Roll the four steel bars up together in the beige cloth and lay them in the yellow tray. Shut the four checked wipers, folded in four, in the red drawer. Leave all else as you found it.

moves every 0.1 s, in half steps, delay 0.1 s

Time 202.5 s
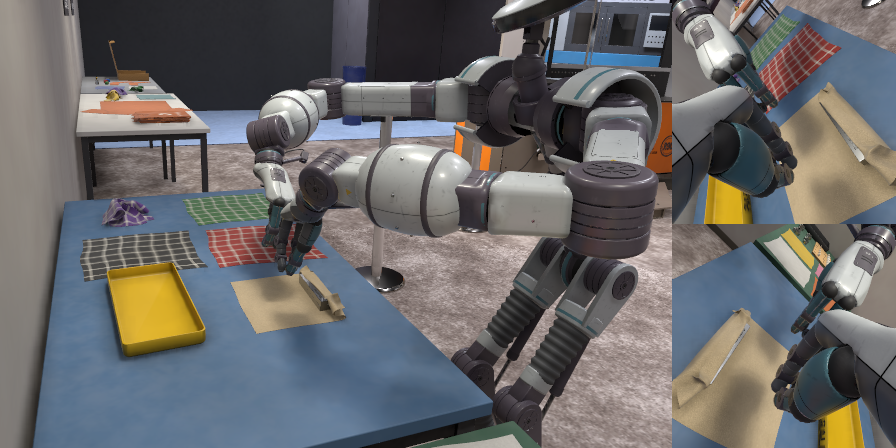C520 R469626554483598488536495407000t520551652i530565655m506563654e496561690 L481625518479598497536505407000t520449653i531435655m506436654e594564436

R502498499
L503498501
R502498499
hold
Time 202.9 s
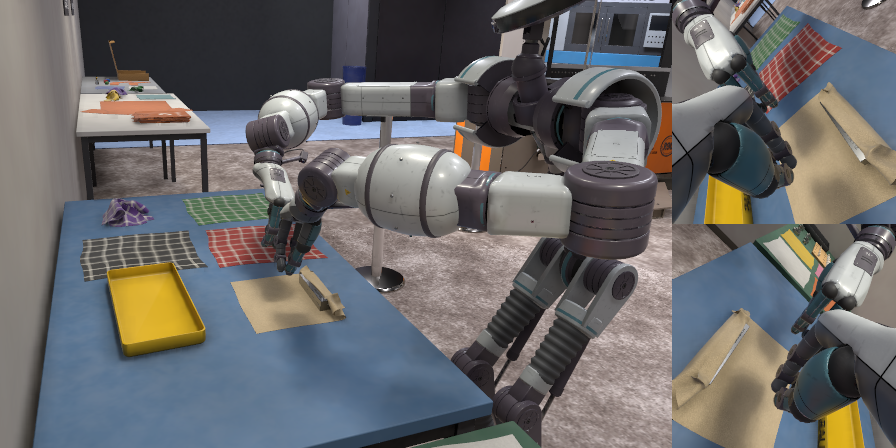C520 R469625554483598488536495407000t520551652i530565655m506563654e496561690 L481625518479598497536505407000t520449653i530435655m506436654e594564436

Ri500498500
hold
hold
R493508499499500498500t500498500i500502500m500504501 L494508496501500497500t501501500i500499500m500497500
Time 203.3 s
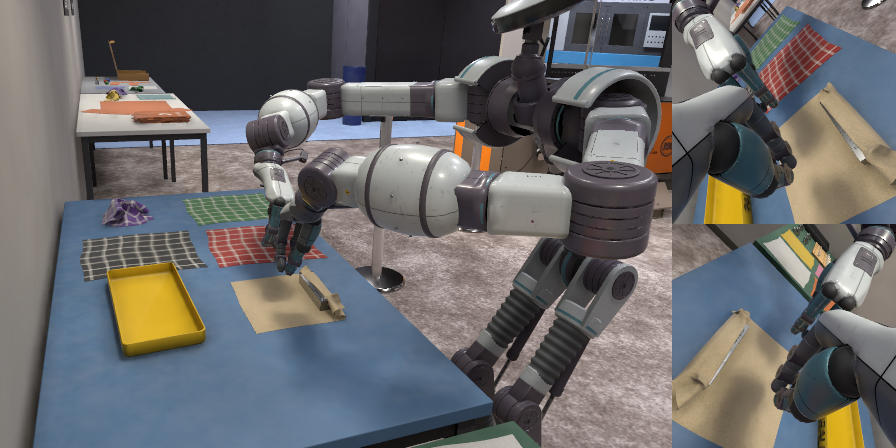C520 R469625553483598488536495407000t520551652i531565655m506563654e496561690 L481625518479598497536505407000t520449653i530435655m506436654e594564436

R480522496500500496500t500486501i501512501m500513502 L482522491504500494500t501513501i501486501m500491500
R471534494503500492500t500473501i501525501m500526501 L474532488506500493500t502522501i501479501m500477502
R470534492502500490500t500474500i500521500 L469534486503500492500t501527500i500478500m500475500
R471534494503500492500i499517499m500515499 L471534485503500492500t500518500i499483500
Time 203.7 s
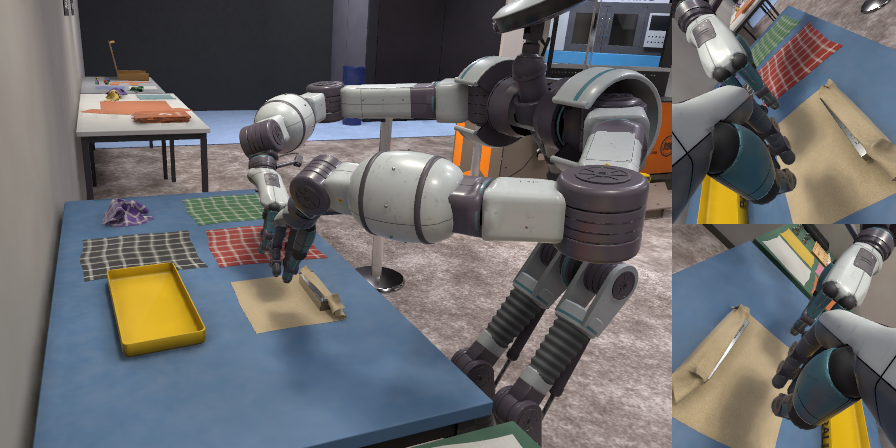C520 R465630553487599489536494407028t520533654i531582656m506582655e495565686 L477630516483598500536506407024t521464654i531419656m506421655e590568438

R473534495501500493500m500508499 L473532486504500494500i499491499m500491499
R473532495501500493500t501498500 L476532487504502494500e476516516
R472532493503500492500 L473532486503502492500e473512517
R474528492502500495500t501501500i499499499e492512473 L475530490504500494500
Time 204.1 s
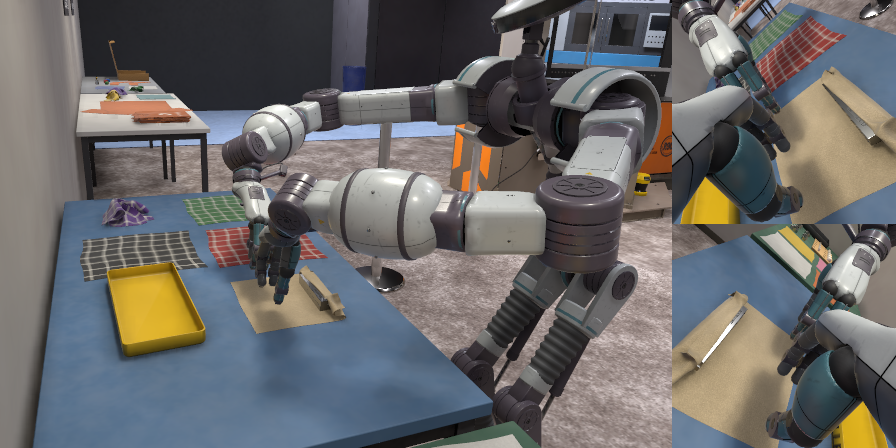C520 R459638551494599490536493407051t521522653i530594655m506593654e493570680 L472637513488599503535507407050t521478653i530407655m506407654e584572442

R480528496500500496500e495508480 L480528492
R488524497e498510486 L487522495
R490520498 L492518497500500500500
R492518497501500502500 L494520496
